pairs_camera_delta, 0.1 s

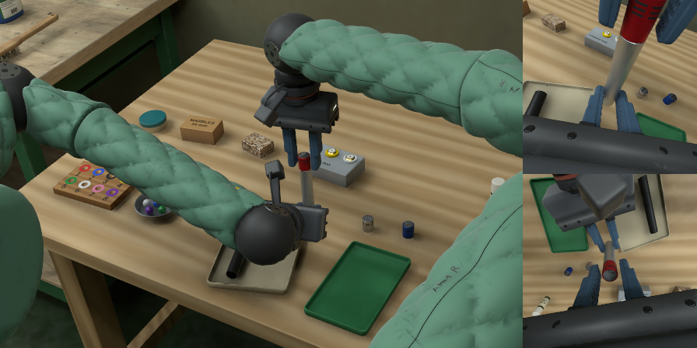R 70 -23 1213, 11 80 59, -92 -15 37, 28. L 78 62 1266, 35 -12 93, 94 12 -33, 19. Camera 900, -11 -80 -60

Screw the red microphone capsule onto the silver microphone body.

R: position x=-1 y=+1 z=+0 rotation rx=-3.0 ry=-21.5 rz=-16.1 | L: position x=+0 y=+0 z=+0 grip=-19
